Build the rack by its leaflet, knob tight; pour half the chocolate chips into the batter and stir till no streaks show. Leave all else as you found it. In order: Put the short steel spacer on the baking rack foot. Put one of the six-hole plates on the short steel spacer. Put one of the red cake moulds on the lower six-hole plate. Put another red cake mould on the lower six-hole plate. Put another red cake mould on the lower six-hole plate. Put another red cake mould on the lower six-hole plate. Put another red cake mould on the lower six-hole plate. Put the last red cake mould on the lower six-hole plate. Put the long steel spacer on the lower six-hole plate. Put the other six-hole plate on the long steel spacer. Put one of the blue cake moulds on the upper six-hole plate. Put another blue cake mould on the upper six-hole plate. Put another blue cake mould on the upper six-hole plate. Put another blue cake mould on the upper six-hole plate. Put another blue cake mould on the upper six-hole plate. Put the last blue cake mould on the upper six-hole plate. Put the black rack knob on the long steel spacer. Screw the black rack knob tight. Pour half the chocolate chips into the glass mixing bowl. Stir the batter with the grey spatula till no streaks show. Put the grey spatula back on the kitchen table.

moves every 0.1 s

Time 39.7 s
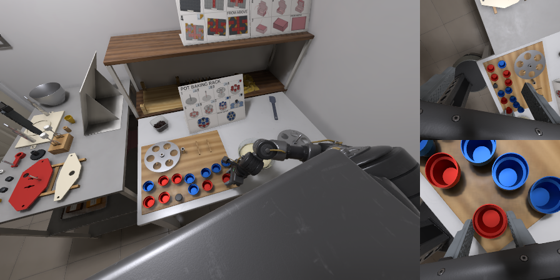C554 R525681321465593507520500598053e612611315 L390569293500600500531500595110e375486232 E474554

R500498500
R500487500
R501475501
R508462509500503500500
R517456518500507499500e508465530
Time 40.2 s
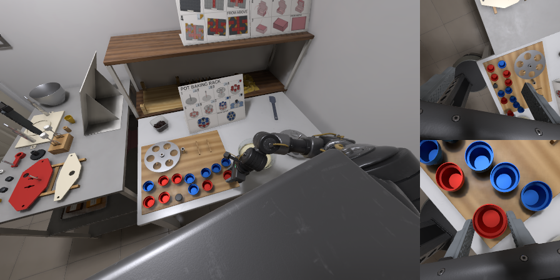C554 R526670323465593508523500597053e612608319 L391569293500600500531500595110e376486232 E474554

R527454528500510499500e517451529
R531456532499512499500e523448522
R533457533499512500500
R533457533500513500500
R534458534500513500500
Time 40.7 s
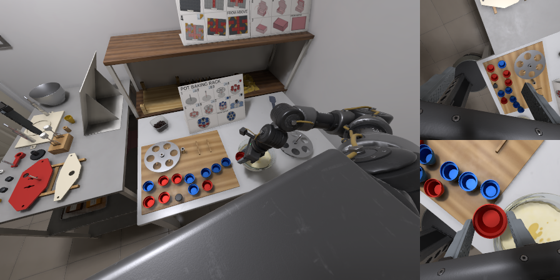C554 R541649338468594515542500591053e622584328 L390569293500600500531500595110e375486232 E474554

R534459534500513500500
R537463535500514500500
R541468535500515500500
R546478534500516500500
R550487533500516500500
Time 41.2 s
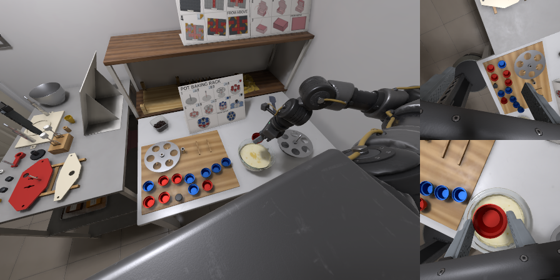C554 R561634355473594522563500578053e635562322 L390569293500600500531500595110e375486232 E474554

R554500531500517500500
R555510528500517500500
R554522523501517500500
R552529518501515500500
R549536514501514500500
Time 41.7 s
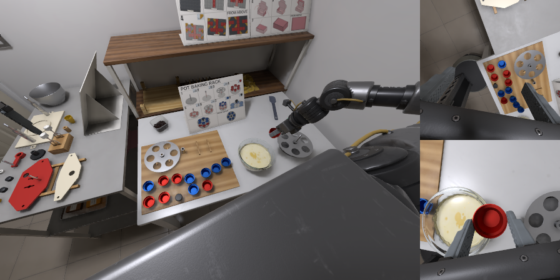C554 R586642367479594528581501559053e642547313 L390569293500600500531500595110e375486232 E474554

R548540512500513499500
R546543511500513499500
R545543510500513500500
R545543510500513500500
R543541509501512500500
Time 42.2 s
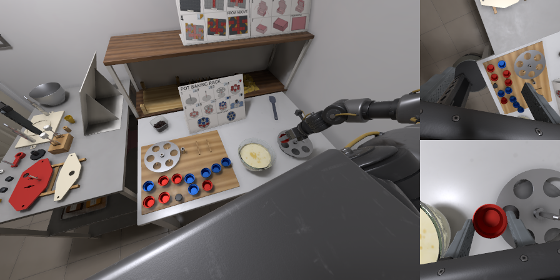C554 R609662373486594532592501540053e642551313 L390569293500600500531500595110e375486232 E474554

R534535507501510499500
R523528503500507499500
R510516502
R503507500
hold
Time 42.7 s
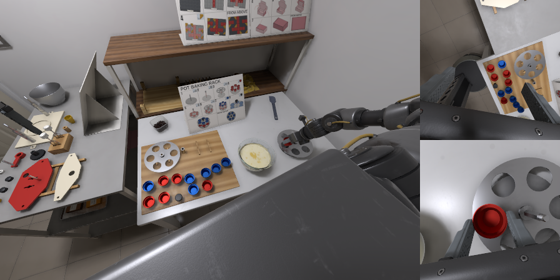C554 R617671374489594533595500532053e641558314 L390569293500600500531500595110e375486232 E474554

R499500499
hold
R500504500
R499511500
R498518499
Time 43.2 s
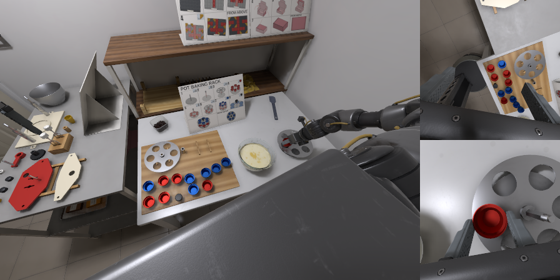C554 R617674374489594533595500532053e641560314 L390569293500600500531500595110e375486232 E474554

R499520500
R499516500
R500508500501500500500
hold
hold
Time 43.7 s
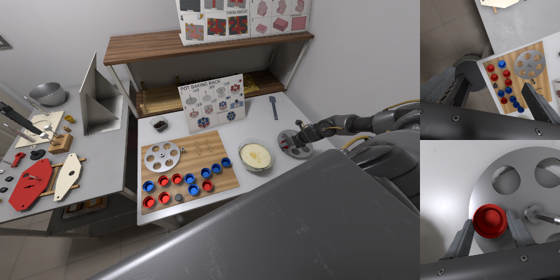C554 R616679374489593534595500532053e640565314 L390569293500600500531500595110e375486232 E474554

hold
R500500500500500500510
hold
hold
hold
R499497500
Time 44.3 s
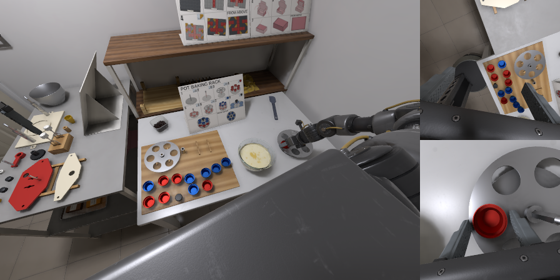C554 R616679374489594534595500532063e640565314 L390569293500600500531500595110e375486232 E474554

R499488499
R498477496500499501500
R491476482502494502500
R483482465504488504500
R476491450505484505500
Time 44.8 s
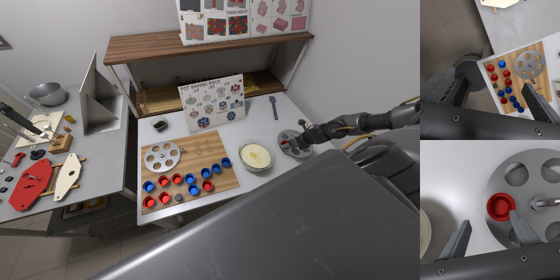C554 R612671365482592535591501542063e642555312 L390569293500600500531500595110e375486232 E474554

R474495446506482506500
R472499444506481507500
R472499443506481507500
R472500443506481507500
R472499443506481507500
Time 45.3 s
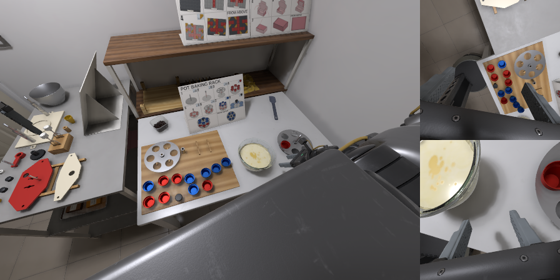C554 R599670338462586535573504568063e644550310 L390569293500600500531500595110e375486232 E474554

R471499446506481507500
R468498448506481507500
R466499453507481506500
R464499458507481506500
R461499463506481507500
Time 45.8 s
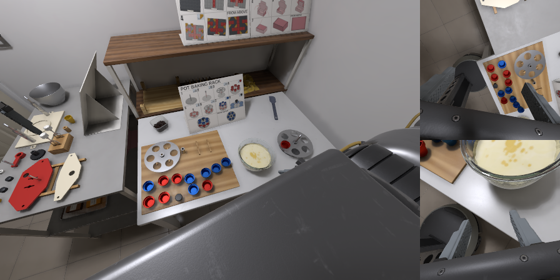C554 R583669315443577529548502588063e644557308 L390569293500600500531500595110e375486232 E474554

R459499467505481506500
R457499473504481502500
R455500477503480498500
R453500482502480494500
R452501487501481492500
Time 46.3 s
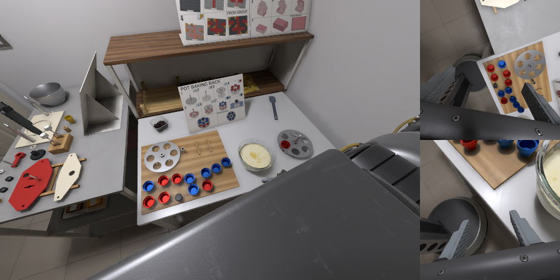C554 R562669303437577513517497598063e643566307 L390569293500600500531500595110e375486232 E474554

R449501492500481491500
R447501498500481491500
R445500503501480492500e473540523
R444500508501481492500
R444501511501481491500
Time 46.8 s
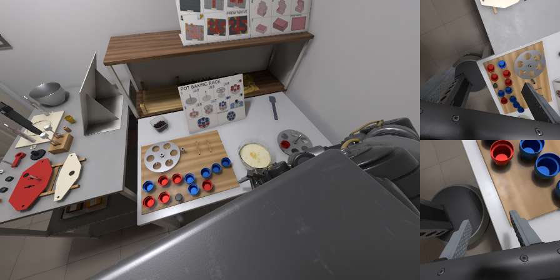C554 R536670303447585496485495599063e633583315 L390569293500600500531500595110e375486232 E474554

R442501513501481491500
R443501514501481491500
R443501514501481490500
R444501514501482490500
R446501513500483490500
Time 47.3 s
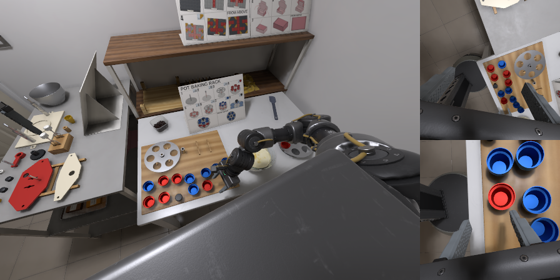C554 R508670310463591484454497589063e597600337 L390569293500600500531500595110e376486232 E474554

R458505509500487492500
R474509505500491495500
R489508502
hold
hold
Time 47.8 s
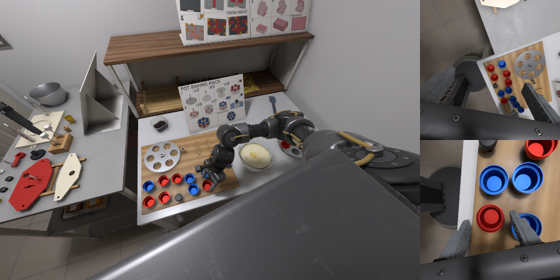C554 R499673312470593480445500583063e577602344 L390569293500600500531500595110e375486232 E474554

hold
hold
R499508499
R500516499
R501521499
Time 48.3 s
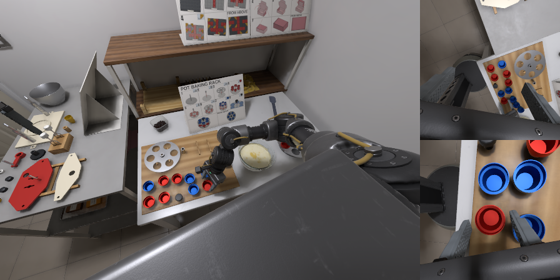C554 R499676312470593481445500583063e577603342 L391569293500600500531500595110e376486232 E474554

R501519500e500506495
R500512500
hold
hold
hold
hold
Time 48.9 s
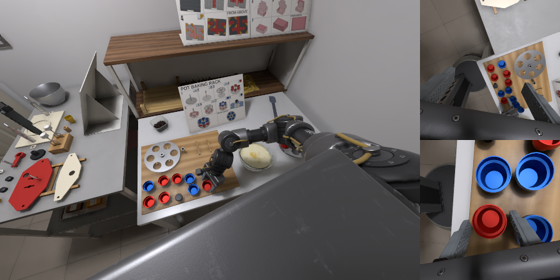C554 R499680312470593481445500583063e578605341 L390569293500600500531500595110e375486232 E474554

R500500500500500499477
hold
hold
hold
hold
hold
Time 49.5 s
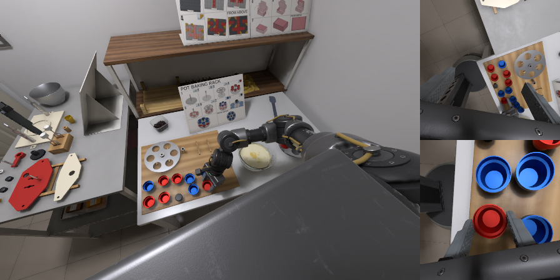C554 R499681312471594481445500583053e577605341 L390569293500600500531500595110e375486232 E474554

R500493500
R500481500
R512474499500504500500
R533476497500510500500
R555484495500516500500
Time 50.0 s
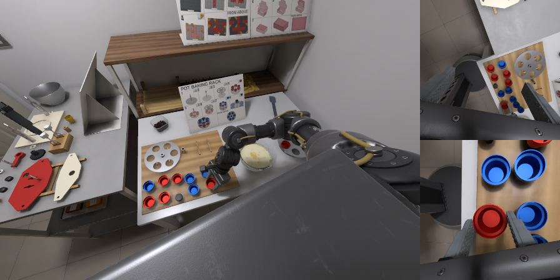C554 R507672311470594483452500588053e583601343 L391569293500600500531500595110e376486232 E474554

R568491495500520500500
R574497494500521501500
R576499494500522501500
R576500496500523500500
R575499499500523500500
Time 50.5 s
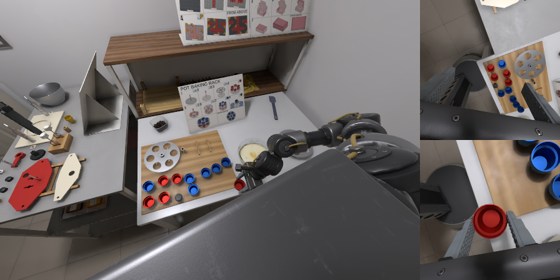C554 R541670309466594495487500599053e621588326 L390569293500600500531500595110e375486232 E474554

R575499505500523500500
R575499511500524500500
R574500519501525500500
R572500525501525501500
R570499533501524501500
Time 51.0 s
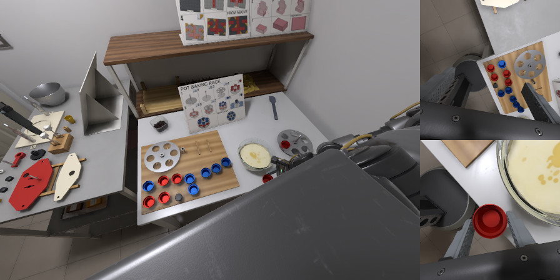C554 R577670317466594509527500596053e642559312 L390569293500600500531500595110e375486232 E474554

R567499539500524500500
R563499545500524500500
R559499549500523500500
R557499553500523500500
R555499554500523499500
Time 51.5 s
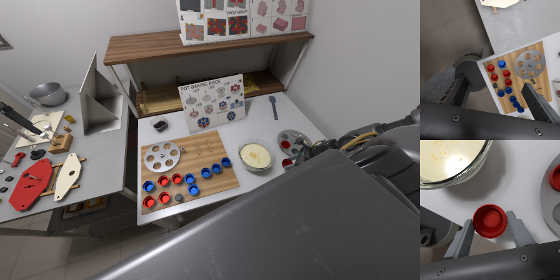C554 R606670340472594521561501579053e644546309 L390569293500600500531500595110e375486232 E474554

R554499554501523499500
R552499552501521499500
R545501545500518500500
R533504532500513500500
R518505519500508500500
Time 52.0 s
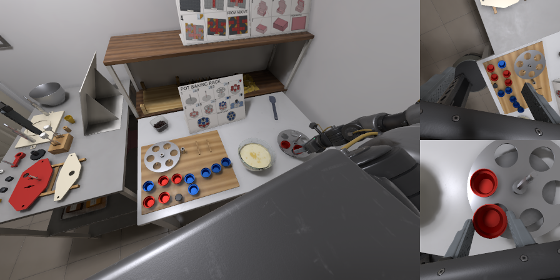C554 R627670361479594529582501557053e643549310 L390569293500600500531500595110e375486232 E474554

R508503508
hold
hold
hold
hold
R500509500
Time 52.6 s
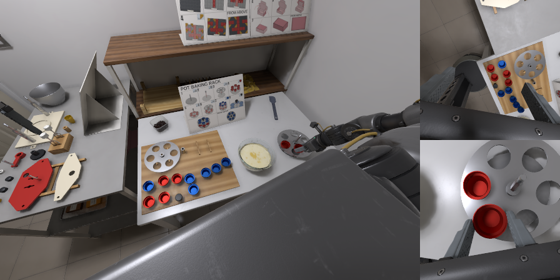C554 R629671362480594529583500556053e643550311 L390569293500600500531500595110e375486232 E474554

R500517500
R500522500
R500520500501500499500
R500513500
hold
